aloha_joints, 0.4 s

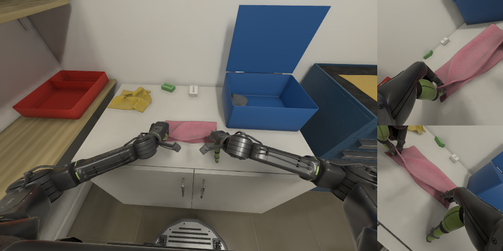R joints 50 41 -76 118 23 -71 67, 451 -91 28, 5 5 -100, 98 21 6, 96, tips 15 -10 124, 22 104 125, 4 104 125, -13 105 122, -28 103 103. L joints 38 41 -65 113 0 -64 68, 512 130 30, 34 -3 -94, -94 10 -34, 0, tips 15 -38 125, 16 -52 126, 6 -45 63, -10 -43 56, -22 -42 51. Torso joints 396. Base. Head 3 49. Camera 100 4 582, 66 3 -75, 5 -100 0
[0.660, 0.720, -1.137, 1.979, -0.007, -1.120, 1.189, 0.00, 0.015, -0.038, 0.125, 0.016, -0.052, 0.126, 0.006, -0.045, 0.063, -0.010, -0.043, 0.056, -0.022, -0.042, 0.051, 0.881, 0.714, -1.324, 2.061, 0.395, -1.247, 1.166, 1.00, 0.015, -0.010, 0.124, 0.022, 0.104, 0.125, 0.004, 0.104, 0.125, -0.013, 0.105, 0.122, -0.028, 0.103, 0.103, 0.396, 0.000, 0.000, 0.000, 0.049, 0.850]

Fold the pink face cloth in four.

[0.651, 0.717, -1.139, 1.977, -0.020, -1.118, 1.194, 0.00, 0.017, -0.055, 0.119, 0.019, -0.038, 0.120, 0.006, -0.045, 0.063, -0.010, -0.043, 0.056, -0.021, -0.041, 0.051, 0.868, 0.720, -1.328, 2.072, 0.381, -1.248, 1.173, 1.00, 0.015, -0.013, 0.123, 0.021, 0.106, 0.124, 0.004, 0.107, 0.125, -0.013, 0.107, 0.122, -0.028, 0.104, 0.103, 0.396, 0.000, 0.000, 0.000, 0.048, 0.850]
